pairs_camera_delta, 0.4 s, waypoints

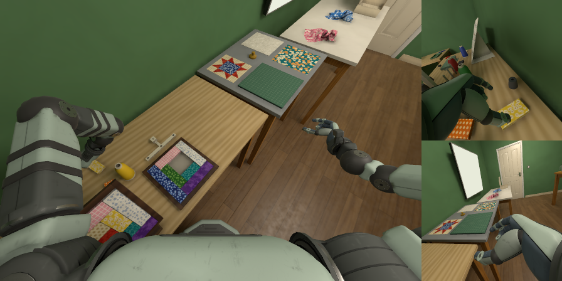R 379 -60 618, -57 -33 75, 76 -55 34, 34, tips 13 7 105, 13 71 106, 5 36 62, -8 34 55. L -537 83 702, -47 20 86, 52 -72 45, 40, tips 13 -3 104, 13 -75 105, 6 -37 62, -9 -34 55. Base. Head 0 58. Camera 750, 0 -53 -85

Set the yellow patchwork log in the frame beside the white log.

R: position x=+0 y=+0 z=+0 rotation rx=+0.1 ry=+0.0 rz=+0.0 grip=-1 thumb thumb_x=+0 thumb_y=+1 thumb_z=+0 index index_x=+0 index_y=+0 index_z=+0 middle middle_x=+0 middle_y=+0 middle_z=+0 ring ring_x=+0 ring_y=+0 ring_z=+0 | L: position x=-5 y=+24 z=+43 rotation rx=+0.1 ry=-1.1 rz=-1.2 thumb thumb_x=+0 thumb_y=+0 thumb_z=+0 index index_x=+0 index_y=+0 index_z=+0 middle middle_x=+0 middle_y=+0 middle_z=-1 ring ring_x=+0 ring_y=+0 ring_z=+0 | base forward=+0 left=+0 turn_left=+0.0 | head pan=-0.1 tilt=-0.1
